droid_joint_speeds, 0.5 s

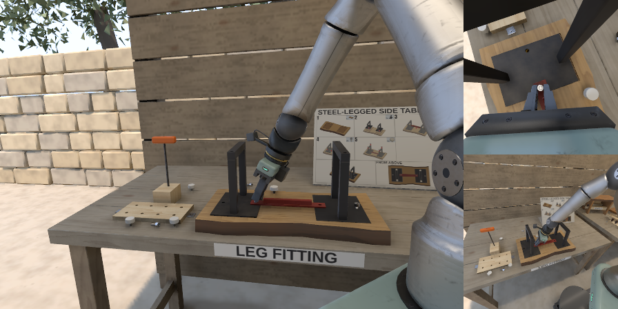R joints 31 36 23 116 23 14 -70, 566 -39 60, 35 24 -90, 57 -82 0, 12. Torso joints 509. Camera -85 379 355, 86 -45 -22, -47 -88 -4

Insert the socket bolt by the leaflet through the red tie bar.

[0.00, 0.02, 0.00, 0.00, 0.00, -0.02, -0.01, 0.77, 0.000]
